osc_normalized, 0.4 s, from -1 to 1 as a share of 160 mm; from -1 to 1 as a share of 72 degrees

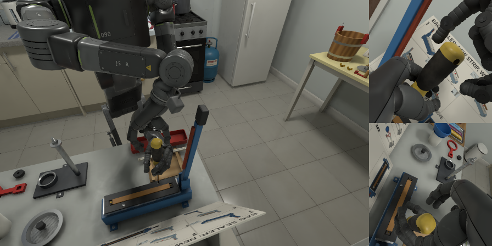R 538 -75 270, 11 10 -99, -40 -91 -13, 58, tips 15 10 124, 24 83 125, 7 83 125, -10 40 66, -22 39 59. L 558 -102 190, 65 -74 -17, -76 -66 0, 8, tips 15 -35 125, 23 -59 126, 6 -58 125, -10 -40 66, -21 -39 59. Base. Camera 877 -176 659, -63 38 -68, 52 85 -1

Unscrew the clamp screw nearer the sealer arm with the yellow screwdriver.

[0.027, 0.034, -0.084, -0.022, 0.011, -0.011, 0.09, 0.000, 0.035, 0.000, 0.000, -0.044, 0.000, 0.000, -0.043, 0.000, 0.000, 0.000, 0.000, 0.000, 0.000, 0.000, 0.001, 0.003, 0.000, 0.000, 0.000, 0.000, 0.83, 0.000, 0.000, 0.000, 0.000, 0.000, 0.000, 0.000, 0.000, 0.000, 0.000, 0.000, 0.000, 0.000, 0.000, 0.000, 0.000, 0.000, 0.000]
